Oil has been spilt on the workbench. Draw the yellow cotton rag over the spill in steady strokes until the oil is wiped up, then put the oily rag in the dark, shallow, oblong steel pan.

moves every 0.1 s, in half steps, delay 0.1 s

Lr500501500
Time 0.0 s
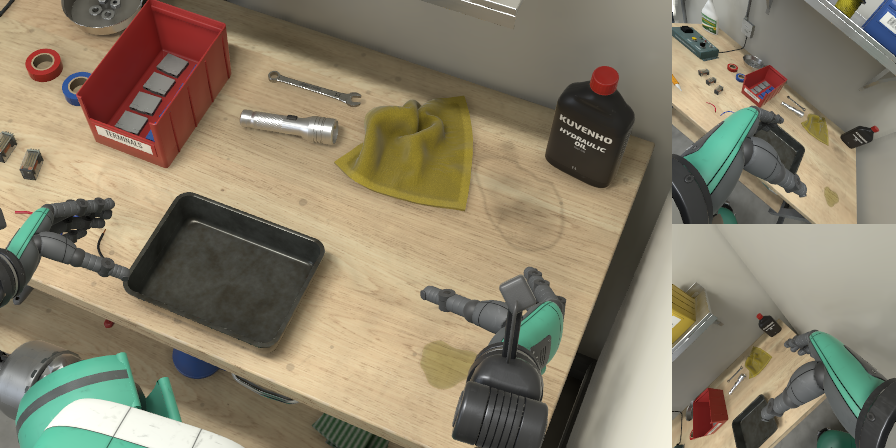C557 R534733379457549576590532530096t515488623i521606624m504606625r487607622l472604602e502744266 L428770418586549518531481407096t515512623i521394624m504394625r487393622l472396602e357813411

L512500512502500502500t500494501i500506501m500506500r500506500l500504502
L530500530504502504500t500490501i500510501m500511500r500511500l500508504
L547498551506502506500t500486503i500508502m500506500r500506500l500505503
L559498567508502508500t500498500i500501500m500501500r500501500l500498499
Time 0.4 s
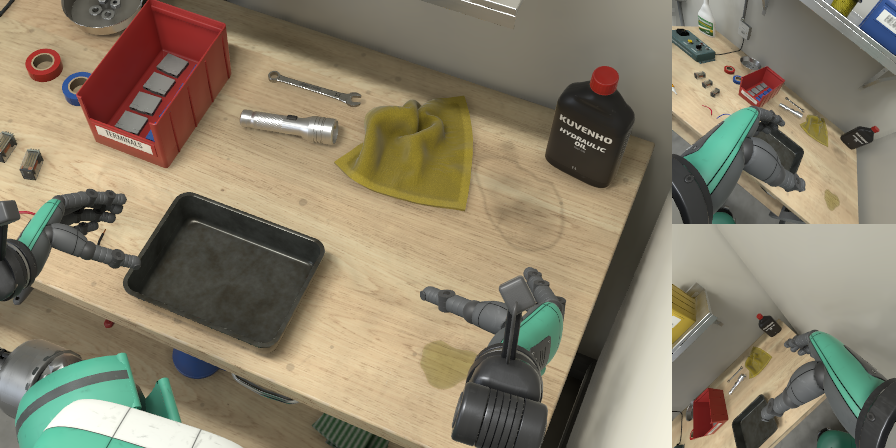C557 R534733379457549576590532530096t515488623i521606624m504606625r487607622l472604602e502744266 L432770422585550518530483406087t515504624i521403626m504402625r487402622l472401605e357812412

L567500575510504508500t500499500i500501500m500501500r500502500l500499500
L573502579510504508500t500484500i500509500m500506500l500503501
L575502581512502508500t500500499i500500499m500503500l501500500
L575506581512502508500t500492500i500504500m500503500l500502501e523464532
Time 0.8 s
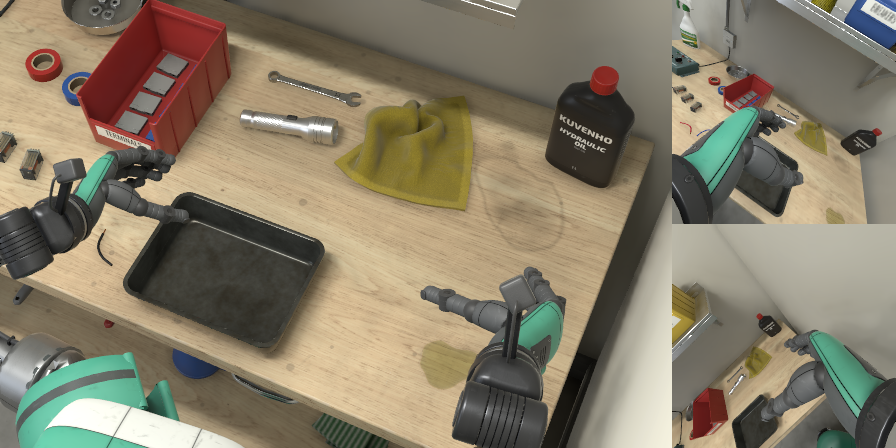C557 R534733379457549576590532530096t515488623i521606624m504606625r487607622l472604602e502744266 L446770438582554519528491405072t515494625i521408626m504405625r488404622l472402606e360807417

L575512579510502508500t500509499i500496499m500499500
L575522579510502508500i500498500
L575532577510502508500
L573542573510500506500
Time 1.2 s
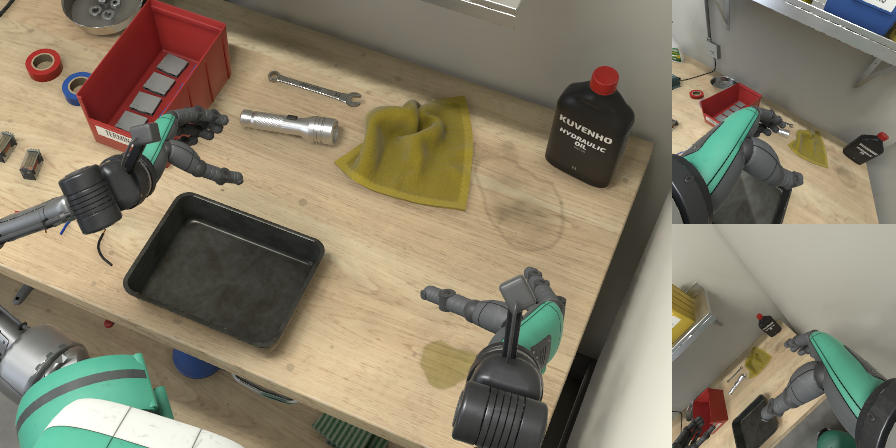C557 R534733379457549576590532530096t515488623i521606624m504606625r487607622l472604602e502744266 L462774455579558521526499403080t515500625i521405625m504405625r488404622l472403606e364800424

L571550567508500504500
L569558563506502504500
L567562563506502504500
L565564561506500504500
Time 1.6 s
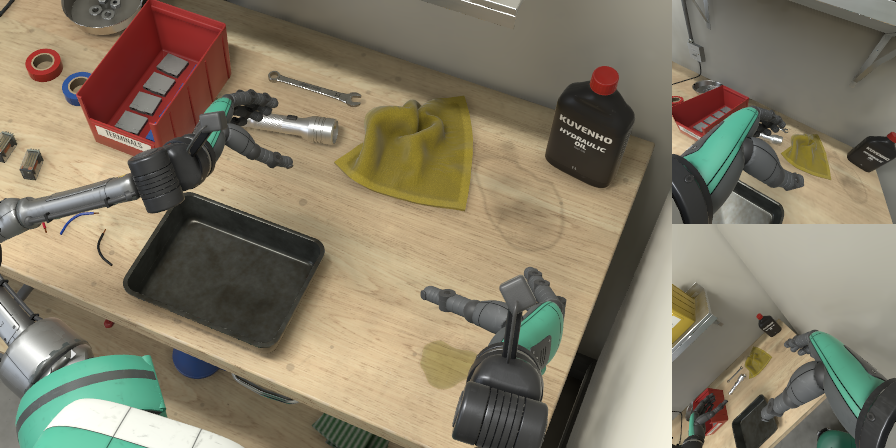C557 R534733379457549576590532530096t515488623i521606624m504606625r487607622l472604602e502744266 L477785470576561522524505403082t515501624i521404625m504405625r488404622l472403606e370796430

L565564561506500504500
L567564561506502504500
L567564561506502504500
L567564561506500504500
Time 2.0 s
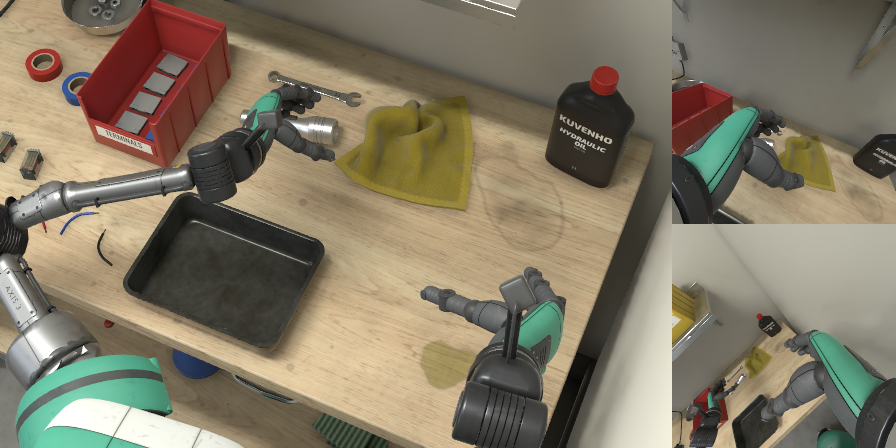C557 R534733379457549576590532530096t515488623i521606624m504606625r487607622l472604602e502744266 L491798483575562524523509403082t515501624i521404626m504405625r488404622l472403606e378794437

L567564561506500504500
L567564561506502504500
L565564561508502506500
L565564561508502504500
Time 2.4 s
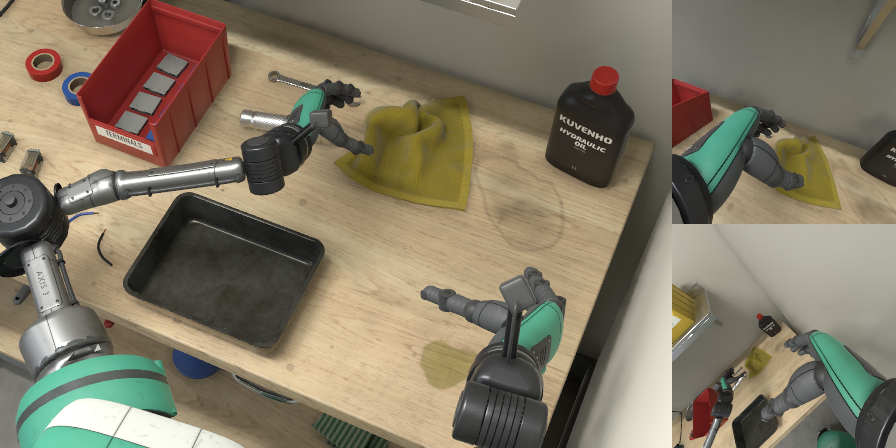C557 R534733379457549576590532530096t515488623i521606624m504606625r487607622l472604602e502744266 L505811496573564525521514403082t515501624i521404626m504405625r488404622l472403606e391797445

L565566559506500504500
L561568557504500504500
L553572549504500504500
L541576539
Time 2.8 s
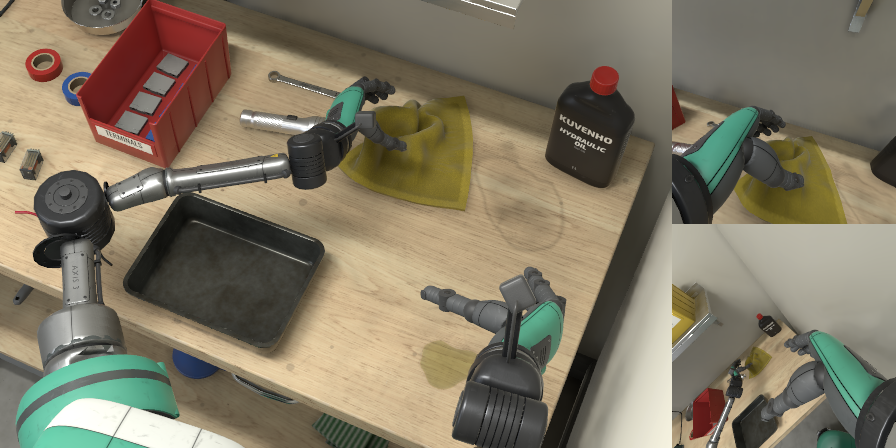C557 R534733379457549576590532530096t515488623i521606624m504606625r487607622l472604602e502744266 L518826509571566526519518404082t515501624i521404626m504405625r488404622l472403606e406803450

L532574531502500500500
L522572522
L516560516
L512544512e520508500
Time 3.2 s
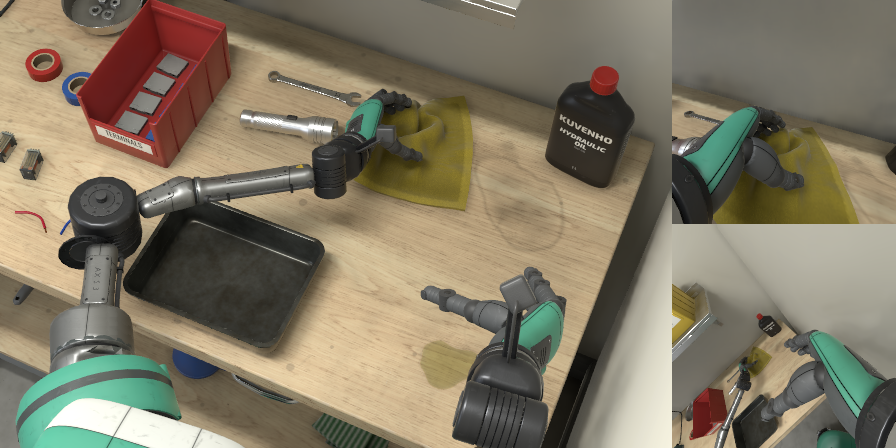C557 R534733379457549576590532530096t515488623i521606624m504606625r487607622l472604602e502744266 L525841515570566527519519404082t515501624i521405626m504405625r488404622l472403606e415809451

L506526506
hold
L500504500
hold
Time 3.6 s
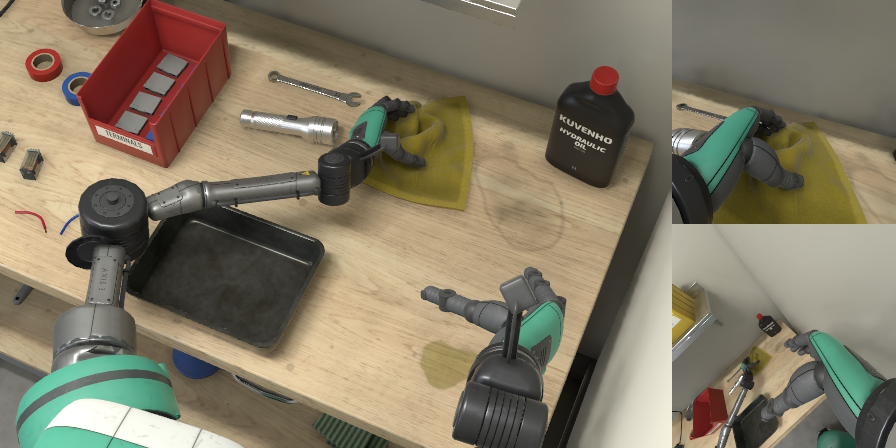C557 R534733379457549576590532530096t515488623i521606624m504606625r487607622l472604602e502744266 L526846516570566527519519404082t515501624i521405626m504405625r488404622l472403606e418810451

hold
R500498500
R498492500e510502500 L500502500
R496486500e516502500
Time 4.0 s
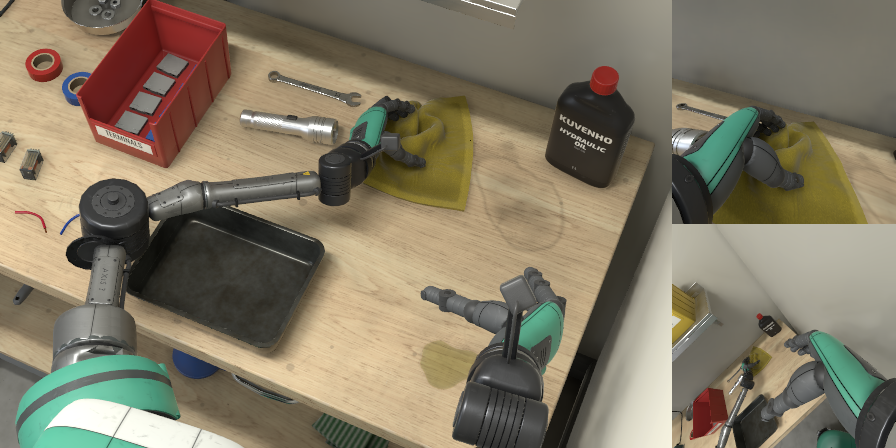C557 R534733379457549576590532530096t515488623i521606624m504606625r487607622l472604602e502744266 L526846516570566528519520404082t515501624i521405626m504405625r488404621l472403606e418810451

R498480498e514498502 Le504488498
R498478498e512492502 L500504500e506486496
R500472500e510486504 Le506482496
R500466500e508480504 L500502500r499501500e508478494
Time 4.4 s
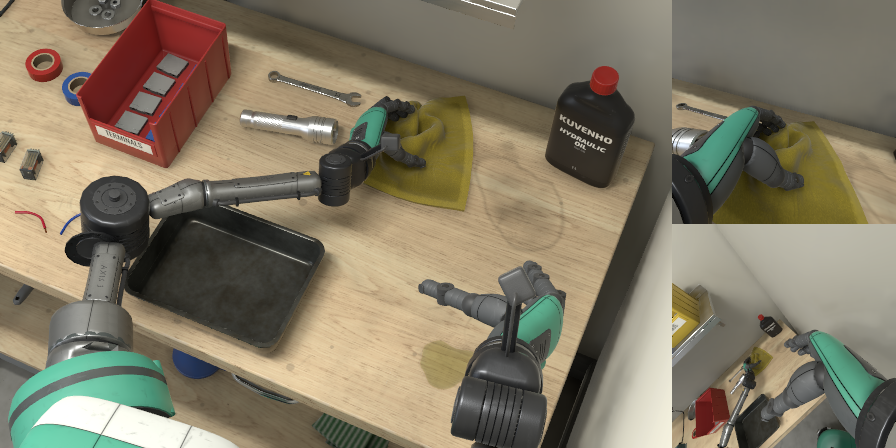C557 R533728379457549576590532530096t515488623i521606624m504606625r487607622l472604602e505744266 L526846516570566528520520404082t515501624i521405626m504405625r488404621l472403606e419808451

R500466500e506478506 Le508478494
R498462502e504474506 Le510474492
R500462502e504472506 Lm499500500e510474492
R500458502500500498500e502468506 Le512474490
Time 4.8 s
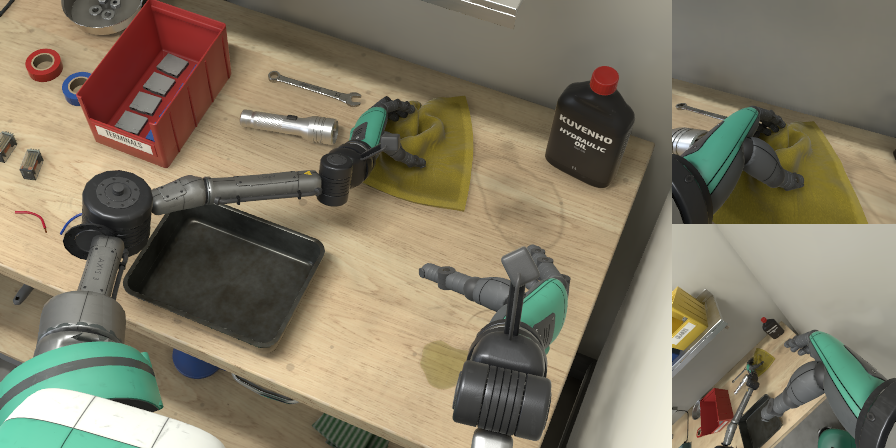C557 R533720379457549576590532530096t515488623i521606624m504606625r487607622l472604602e506739268 L526846516570566528520519404082t515502624i521405626m504405625r488404621l472403606e420803449

R500458500e502468506 Le512474490
R500456500500500500500e502468508 L500502498r499501501e512474490
R502458500e500468508 Le512476490
R502458502e500468510 Le512476488
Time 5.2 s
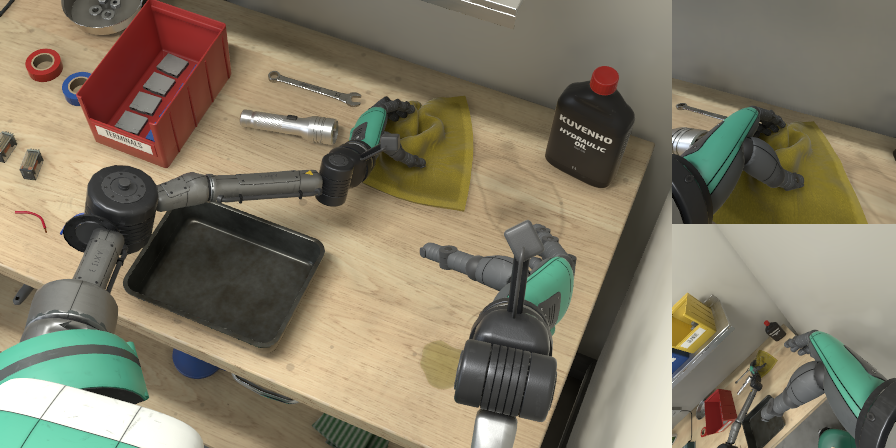C557 R533711379458549576590531530096t515488623i521606624m504606625r487607622l472604602e507732269 L526846516570566528520519404082t515502624i521405626m504404625r487404622l472403606e423797447

R502460502e500468510 L500502498m500501500e514478488
R502462502e502468508 L500500498e514478488
R502464500e502470504 L500500500500500500500e514478486
R502468500e504472502 L500500500e516478486
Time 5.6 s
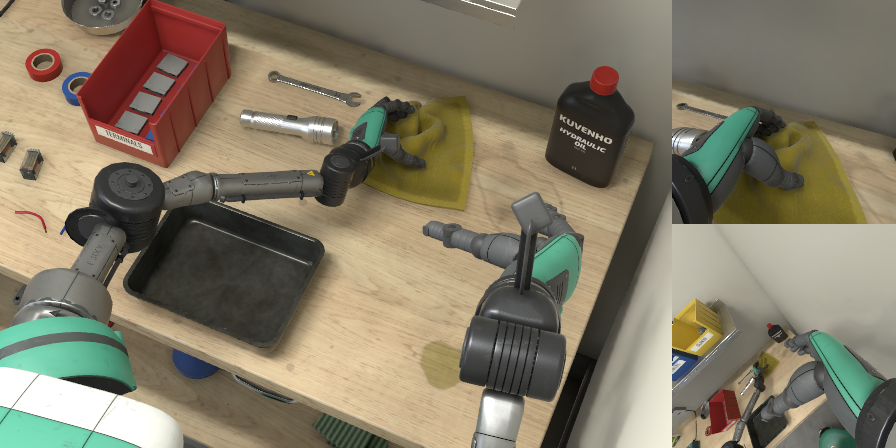C557 R533702379457549576590531530096t515488623i521606624m504606625r487607622l472604602e506725271 L526846516570566528520520404082t515502624i521405626m504404625r487404622l472403606e426792445

R502474500e504476502 Lm501501500r500502500e514482486
R502478500e502482504 L500500498e510486490
R502482500e502488506 L500500498e508490492
R500486502e504494508 Lr500501499e506492494
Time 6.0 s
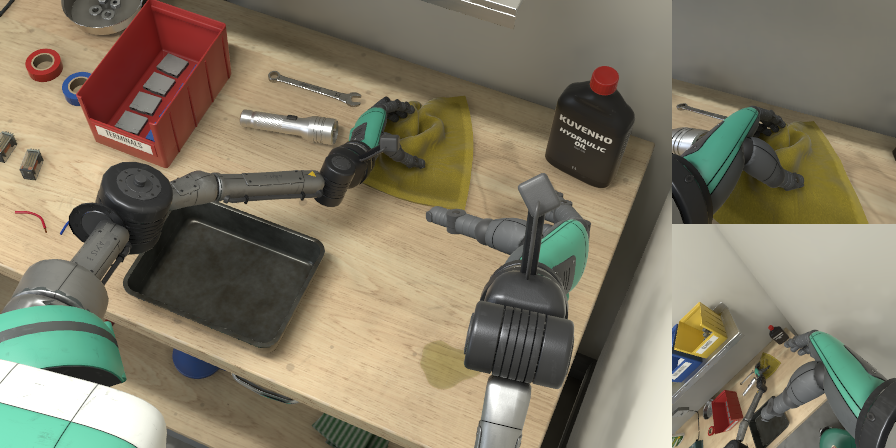C557 R534697379458549576590531530096t515488623i521606624m504606625r487607622l472604602e507720272 L526846516570566528520520404082t515502624i521405626m504405625r488405622l472403606e429788442

R500490502e504498506
R500498500500500502500e504502506
hold
R500498500 Lm499500500
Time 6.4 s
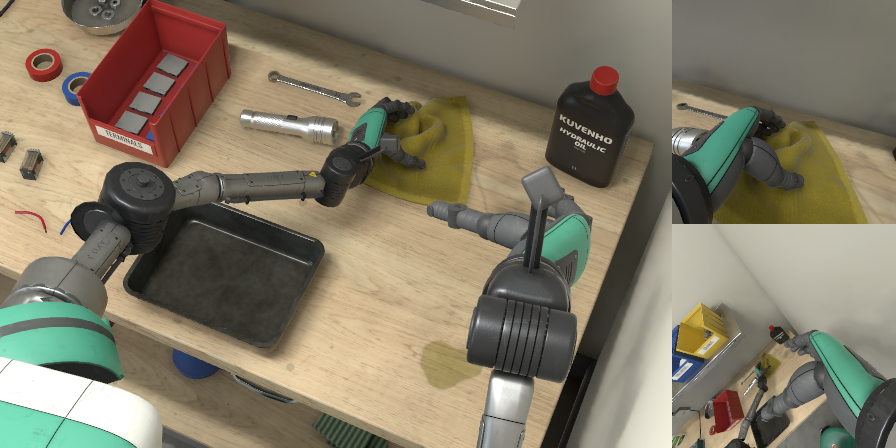C557 R534696379457549576590532530096t515488623i521606624m504606625r487607622l472604602e508719273 L526847516570566528520520404082t515502624i521405626m505405625r488405621l472403606e430787441

Lr499501501
hold
hold
L500504500
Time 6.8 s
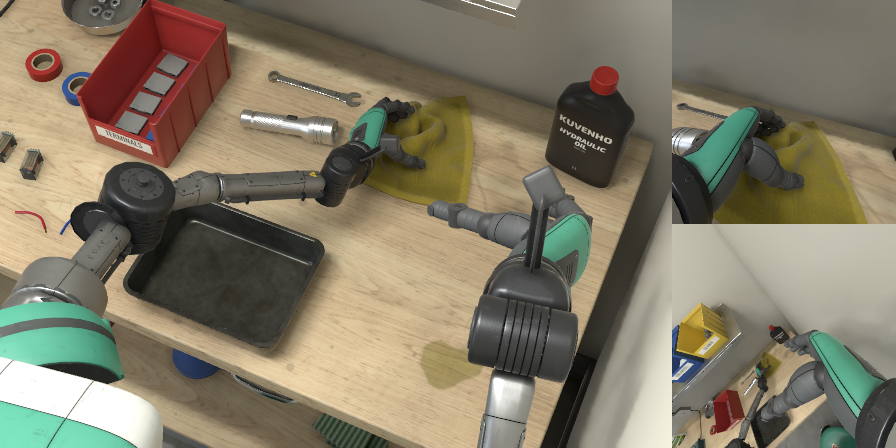C557 R534696379457548576590532530096t515488623i521606624m504606625r487607622l472604602e508720273 L526846516570566528520520404082t515502624i521405626m504405625r487405622l472403606e430787441

L500508500
L500512500r499500500
L500500500500500500500r499500500
hold
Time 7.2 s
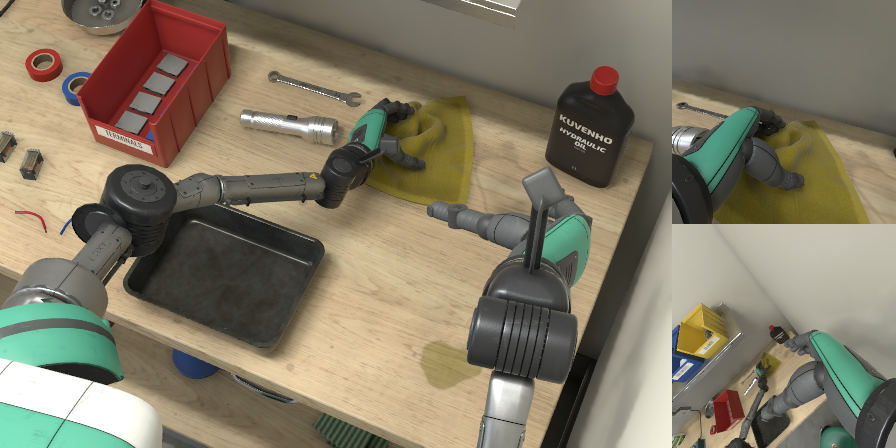C557 R534695379457548576590532530096t515488623i521606624m504606625r487607622l472604602e508720273 L526847516570565528520520404082t516502624i521405626m504405625r488404621l472403606e430788441

hold
R500500502 Lm500501501
hold
hold
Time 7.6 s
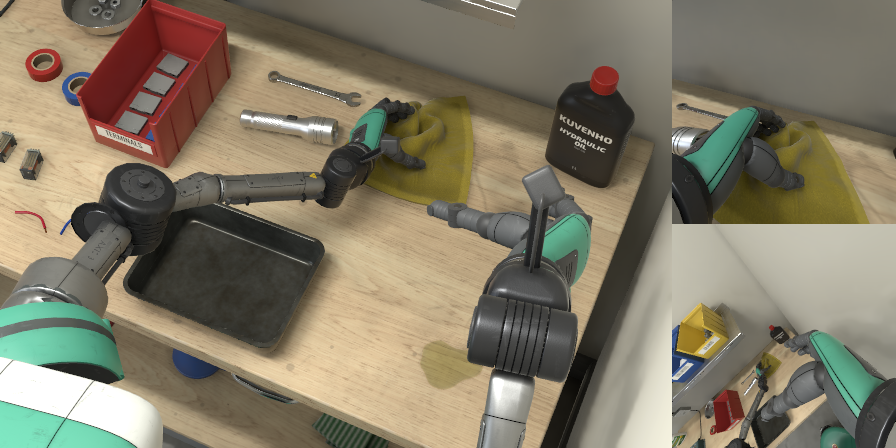C557 R534696379457548576590532530096t515488623i521606624m504606625r487607622l472604602e508720273 L526847516570565528520520404082t516502624i521405626m504405626r488404621l472403606e430788441

L500500500498502500500t499498500i500501500m500501500r499502500l500499500
L500500500498504500500t499495500i500505500m500504499r500505500l500502501
L500500502500504500500
Lt500495500i500504500m500504500r500506500l501504502
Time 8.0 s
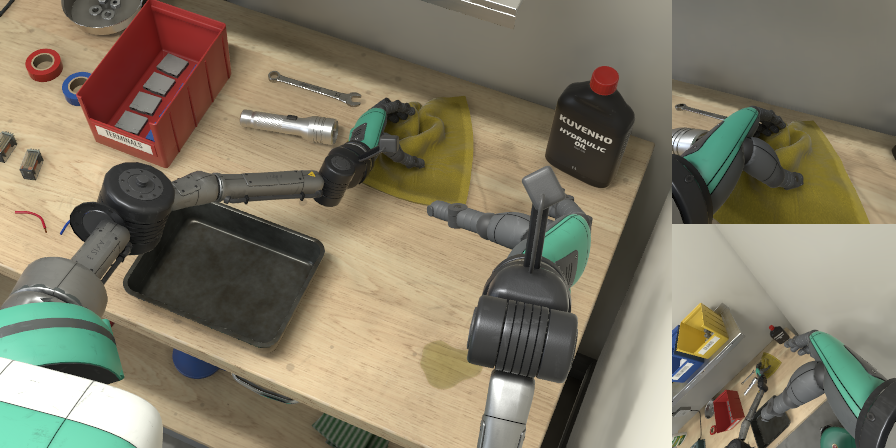C557 R534696379457548576590532530096t515488623i521606624m504606625r487607622l472604602e508720273 L526847516570566527518520404076t515498624i521408626m504407625r488406621l472404607e430787441

L502500500502502500500t500495500i500505500m500505500r500506500l501504502
L502500498502504500500m500505500r500506500l500504502
L500500498502504502500t500496500i500505500m500505500r500506500l500504501
L500500500t500496500i500505500m500505500r499506500l500505501
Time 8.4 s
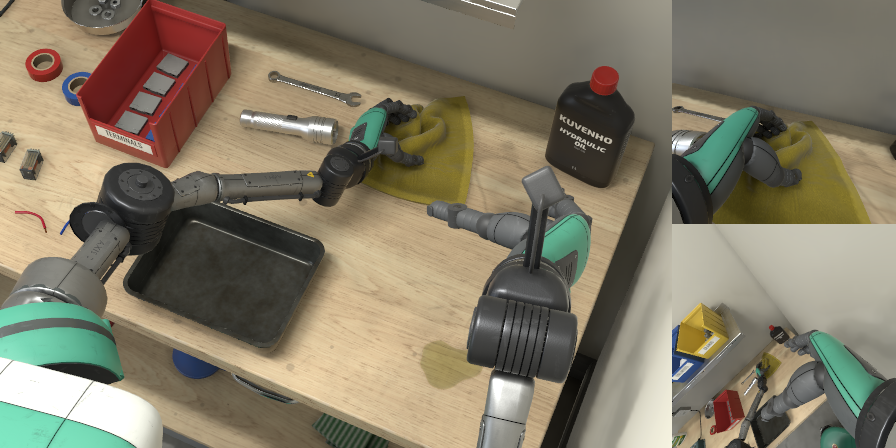C557 R534696379457548576590532530096t515488623i521606624m504606625r487607622l472604602e508720273 L526847516571566527516522404066t515493624i521413625m504412625r488411621l472409609e429788441

L500500500502502500500t500496500i500505500m500505500r499506500l500506500
L500500500502502500500t500496500i500505500m500505500r499505500l500506500
L500500500502502500500t500496500i500505500m500505500r500505500l500505500
L500500500502502500500t500496500i500505500m500505500r500505500l500505500
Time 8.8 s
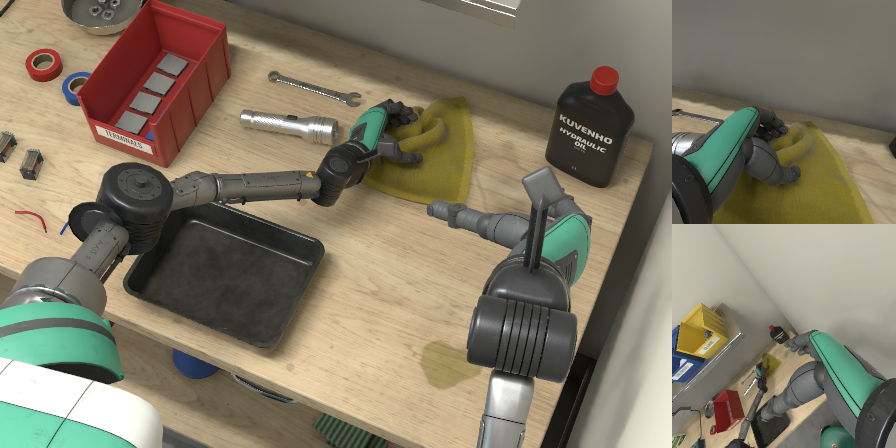C557 R534696379457548576590532530096t515488623i521606624m504606625r487607622l472604602e508720273 L526846516570566527515524404056t515489624i521419625m504417625r488416621l473417609e429788442

L500500500502502500500t500496500i500505500m500505500r500505500l500505500
L502500500502504502500t500496500i500505500m500505500r500505500l500505500
Lt500496500i500505500m500505500r499505500l500505500
L500500500502502500500t500496500i500505500m500505500r499505500l500505500
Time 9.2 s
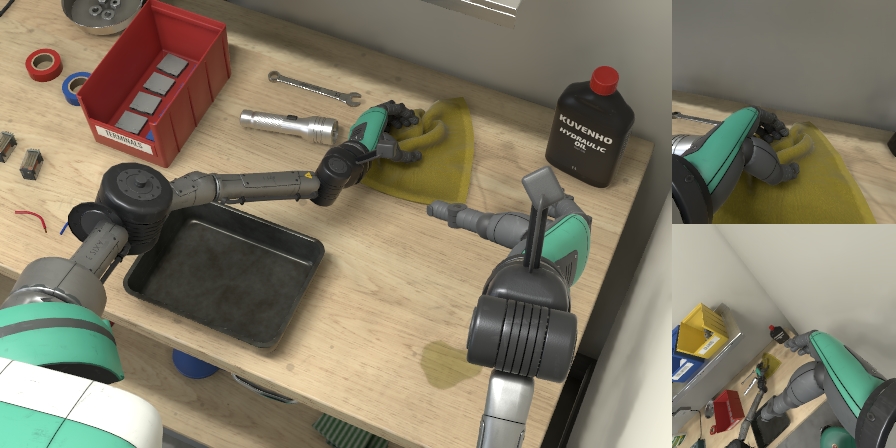C557 R534696379457548576590532530096t515488623i521606624m504606625r487607622l472604602e508720273 L526846516570566527512526404045t515484624i521425626m504422625r488421621l473422609e429788442

L500500500502502500500t500496500i500505500m500505500r499505500l500505500
L500500500502502500500t500496500i500506500m500506500l500505500
L500500500502502500500t500496500i500506500m500506500r500504500l500505500
L500500500502502500500t500495500i500506500m500506500r500505500l500505500
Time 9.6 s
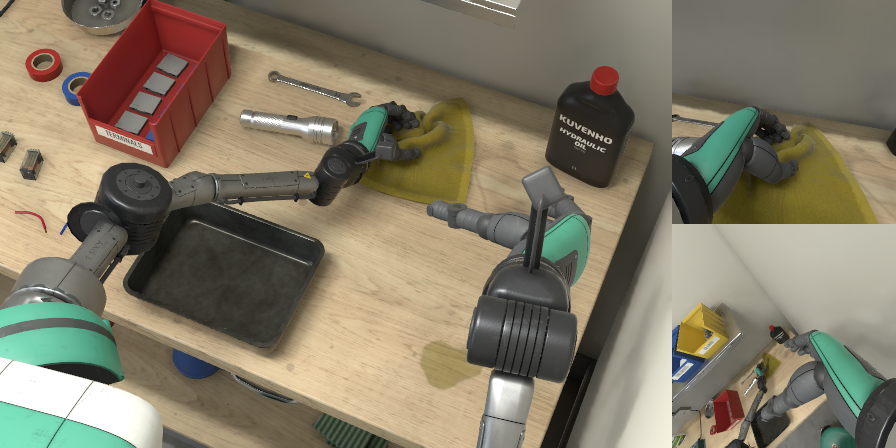C557 R534696379457548576590532530096t515488623i521606624m504606625r487607622l472604602e508720273 L526846516571566527511528405035t515480625i521432626m504428626r488425621l473428609e429788442

L500500500502504502500t500495500i500506500m500506500l500505500
Lt500495500i500506500m500506500r500504500l500505500
L502500498502502500500t500495500i500506500m500507499r500504500l500505500
L502500498502502500500t500495500i500507500m500507499r500504500l500505500
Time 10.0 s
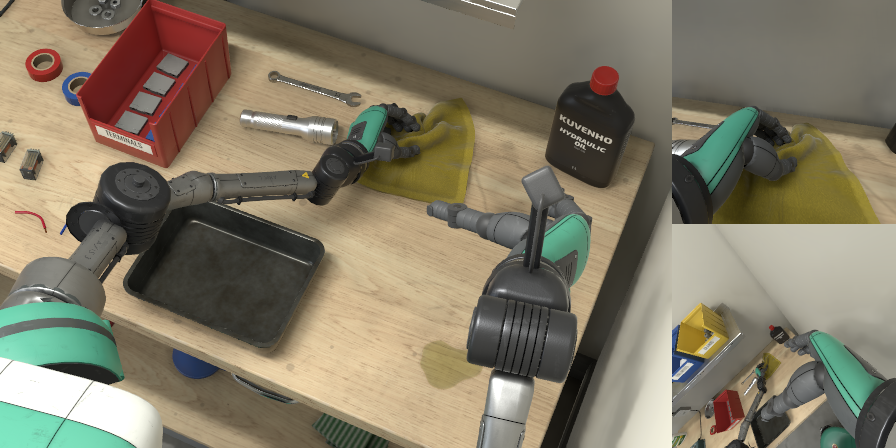C557 R534696379457548576590532530096t515488623i521606624m504606625r487607622l472604602e508720273 L526846516570566527509529405023t515475625i521439626m504434626r488429621l473434609e428788442

L502500498502504500500t500494499i500507499m500507499r500504500l500505500
Lt500494500i500507500m500506500r499504500l500505500
L502500500502502500500t499495500i500507500m500506500r499504500l500505500
L502500500502502502500t499495500i500507499m500506500r500505500l500505500e496508496
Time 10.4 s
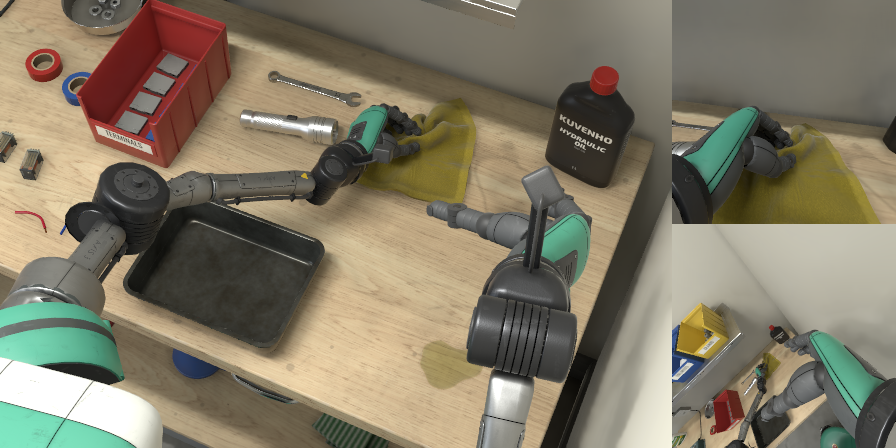C557 R534696379457548576590532530096t515488623i521606624m504606625r487607622l472604602e508720273 L526846516571566527507531405012t516470625i521446627m504440626r488434621l473439609e428788442

Lt500493499i500507498m500507499r500505500l500506500
L500500498t500492499m500507499r500505500l500506500
L500490498t500496499m500508499r500505500l500506500
L500480500m500508499r500505500l500506500
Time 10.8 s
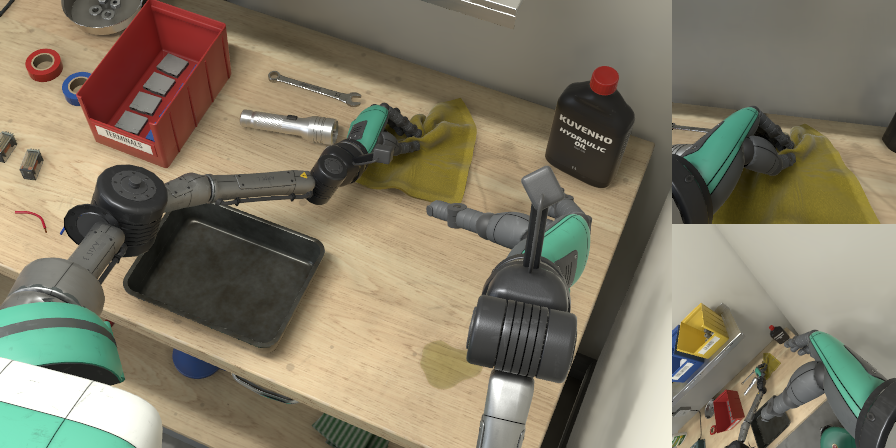C557 R534696379457548576590532530096t515488623i521606624m504606625r487607622l472604602e508719273 L526845516570566527506532405006t515469626i522450625m504446627r488439622l472446610e427789442

L500462502t501487497i499506498m501504498r500507500
L500446502t503469489i498514494m501507495r500511500
L500428500t506455477i496522488m501511492r500510500
L500416498t507452473i497526486m501514492
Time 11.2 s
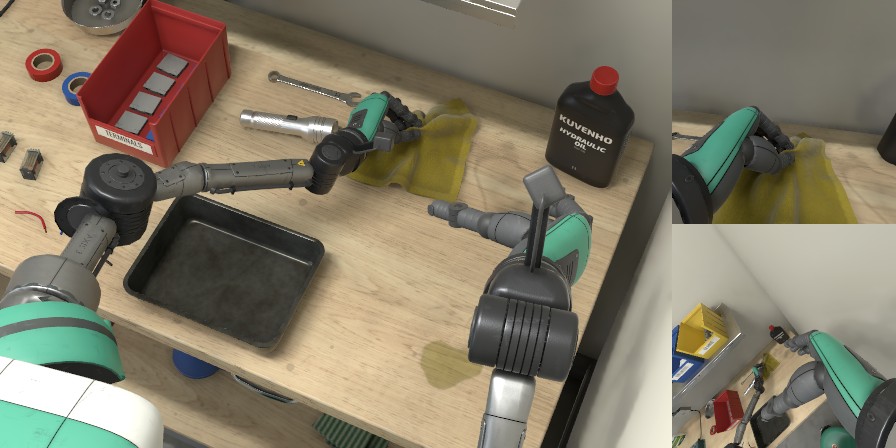C557 R534696379457548576590532530096t515488623i521606624m504606625r487607622l472604602e508720273 L526837516570566526506532405002t514467625i519451625m504448626r487449622l472451610e424785443

L500406490t508453473
L502404480502500498500
L502408472t507454473m500514492e470462510
L503418468500500500500e476464508
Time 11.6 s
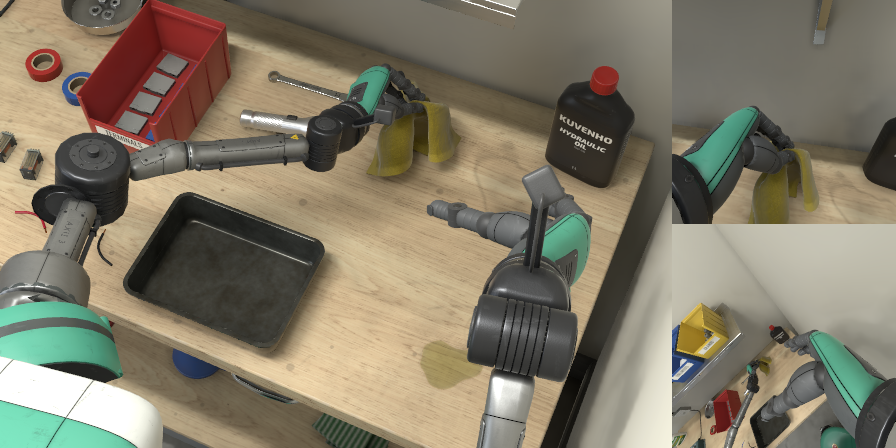C557 R534696379457548576590532530096t515488623i521606624m504606625r487607622l472604602e508719273 L526817513571565527506533406000t515465625i522451625m506449626r487453622l472451610e418778446

L503430468
L502446474
L502468486
L500490496
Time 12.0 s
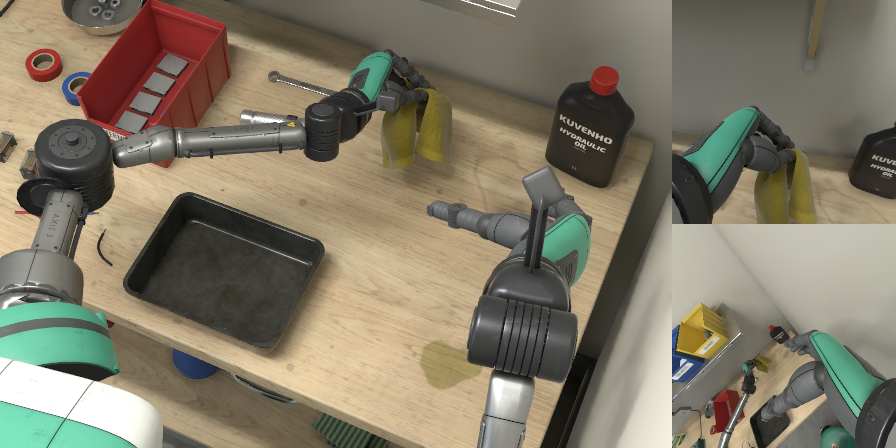C557 R534696379457548576590532530096t515488623i521606624m504606625r487607622l472604602e508720273 L527804507570566527506532406000t515465625i522451625m506449626r488453622l472451610e414772448

hold
hold
hold
hold
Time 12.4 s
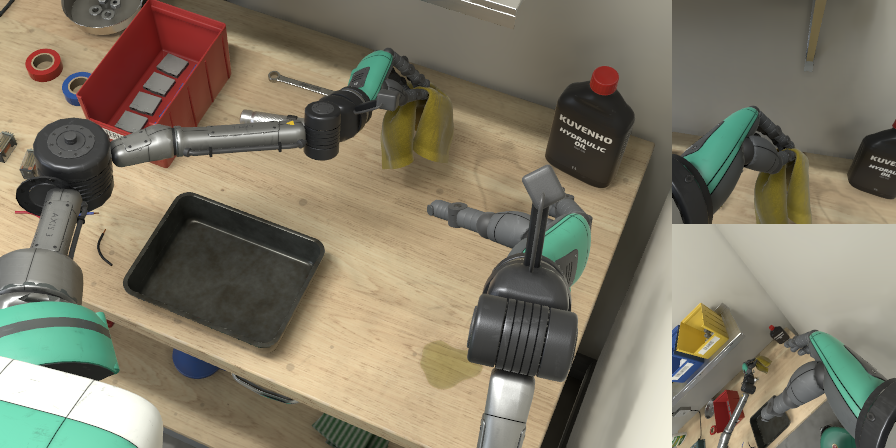C557 R534696379457549576590532530096t515488623i521606624m504606625r487607622l472604602e508720273 L527803507570566527506532405000t515465625i522451625m506449626r488453622l472451610e413771448

hold
hold
hold
hold
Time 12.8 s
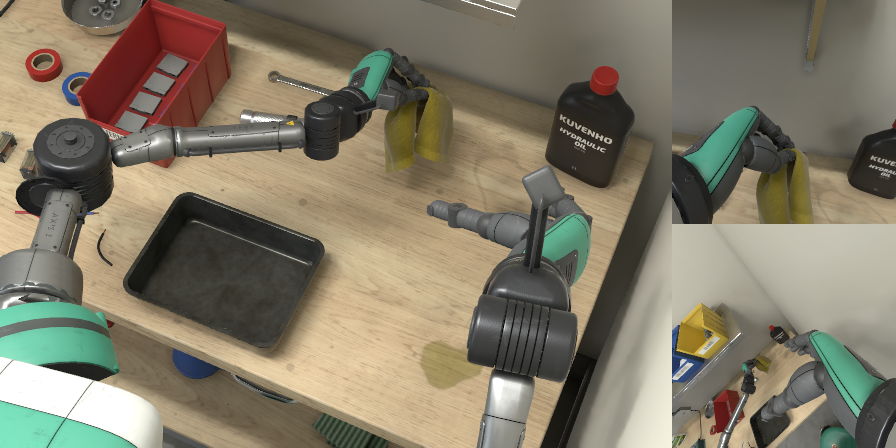C557 R534696379457548576590532530096t515488623i521606624m504606625r487607622l472604602e508719273 L527803507570566527506532405000t515465625i522451625m506448626r488453622l472451610e413771448

hold
hold
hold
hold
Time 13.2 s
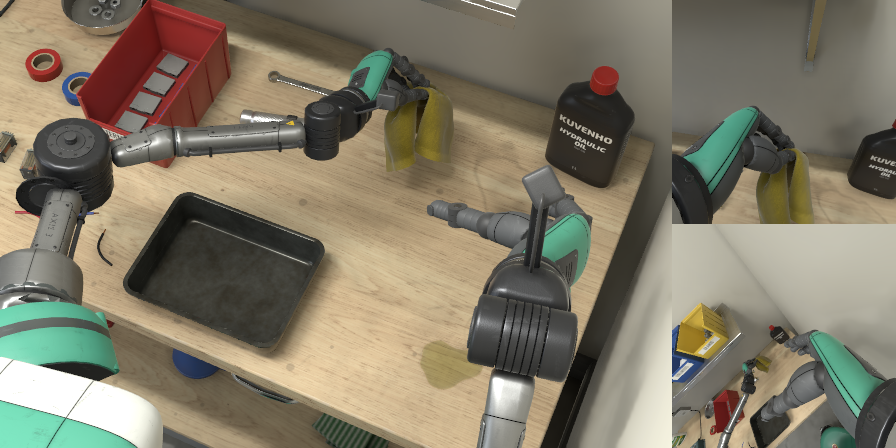C557 R534696379457548576590532530096t515488623i521606624m504606625r487607622l472604602e508719273 L527803507570566527506532405000t515465625i522451625m506448626r488453622l472451610e413771448

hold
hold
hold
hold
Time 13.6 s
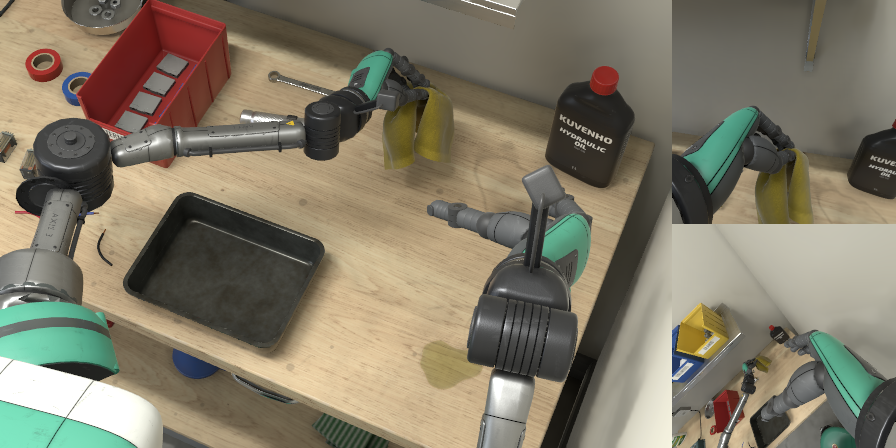C557 R534696379457549576590532530096t515488623i521606624m504606625r487607622l472604602e508719273 L527803507571566526506532405000t515465625i522451625m506448626r488453622l472451610e413771448

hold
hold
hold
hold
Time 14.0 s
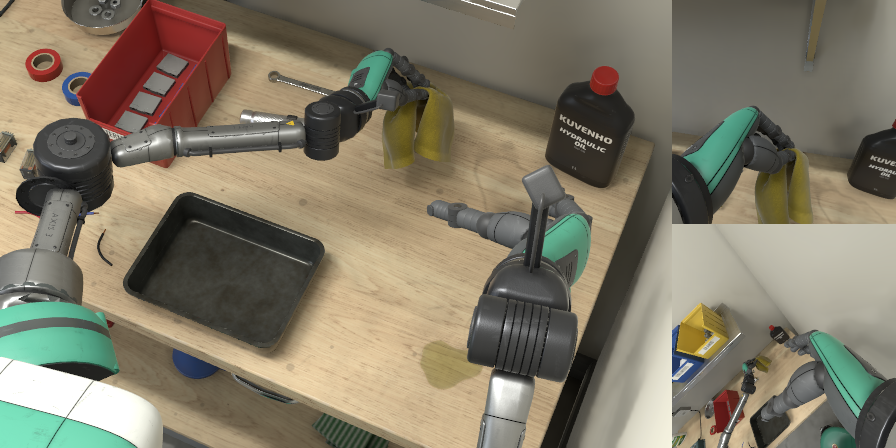C557 R534696379457548576590532530096t515488623i521606624m504606625r487607622l472604602e508719273 L527803507571566526506532405000t515465625i522451625m506448626r488453622l472451610e413771448

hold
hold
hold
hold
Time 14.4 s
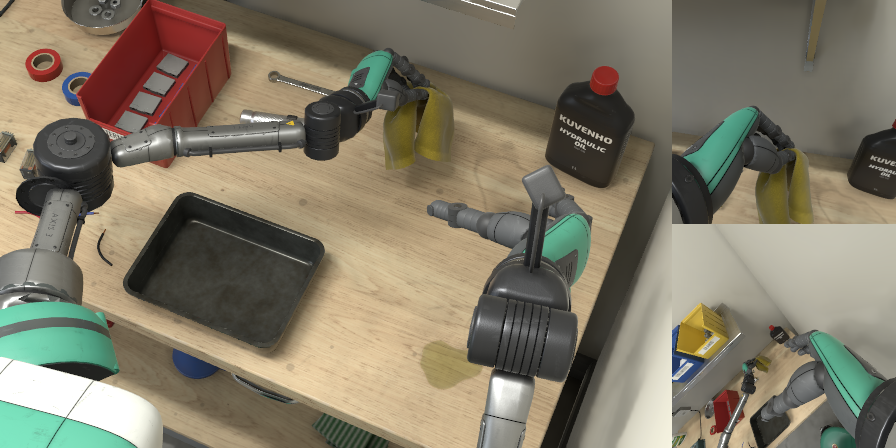C557 R534696379457548576590532530096t515488623i521606624m504606625r487607622l472604602e508719273 L527803507571566527506532405000t515465625i522451625m506448626r488453622l472451610e413771448

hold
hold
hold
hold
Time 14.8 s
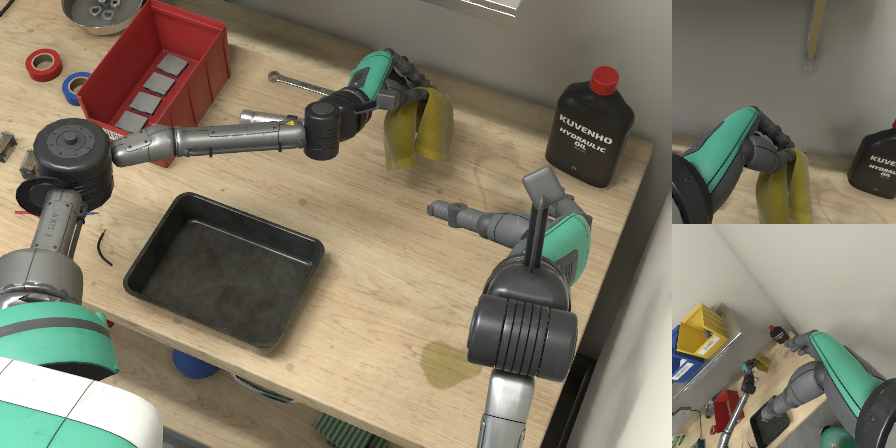C557 R534696379457549576590532530096t515488623i521606624m504606625r487607622l472604602e508719273 L527803507571566527506532405000t515465625i522451625m506448626r488453622l472451610e413771448

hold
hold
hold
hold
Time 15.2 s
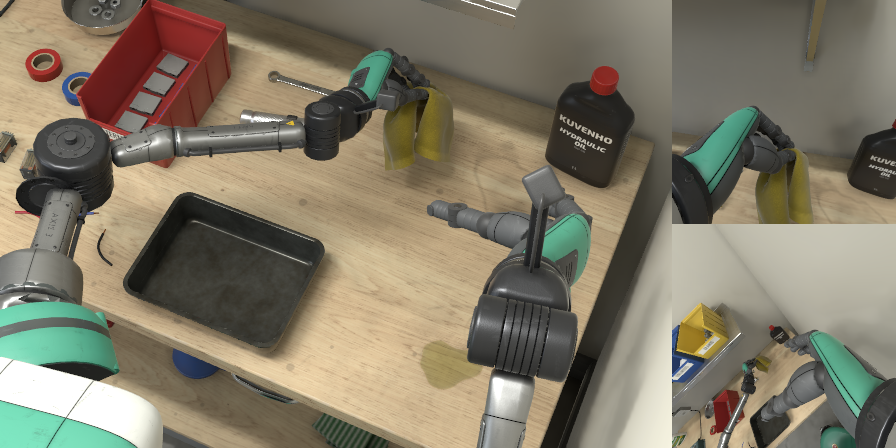C557 R534696379457548576590532530096t515488623i521606624m504606625r487607622l472604602e508719273 L527803507571566527506532405000t515465625i522451625m506448626r488453622l472451610e413771448

L500498494
L498498472500504500500
L497500448500506500500
L493500422500510500500
